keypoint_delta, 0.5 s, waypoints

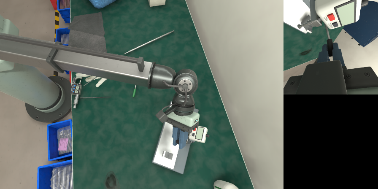R 118 585 45, -1 68 -73, 71 -51 -49, 14. Camera 781, -2 93 36, 100 2 0

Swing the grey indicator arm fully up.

R540485488484490494472515512
